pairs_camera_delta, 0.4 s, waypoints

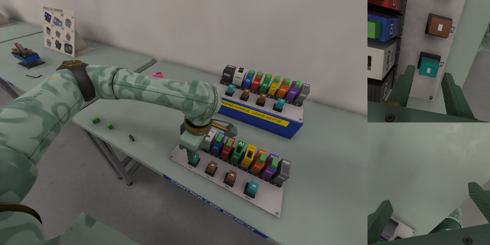R 573 95 229, 0 69 73, 40 67 -63, 110. L 36 94 477, 0 69 72, -50 63 -60, 40. Base. Head 22 47. Camera 482, 0 -69 -73

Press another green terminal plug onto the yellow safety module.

R: position x=+0 y=+0 z=+0 | L: position x=-63 y=-46 z=-4 rotation rx=+0.2 ry=-9.9 rz=-10.5 grip=+4 | base forward=+0 left=+0 turn_left=+0.1 | head pan=-0.6 tilt=+0.2
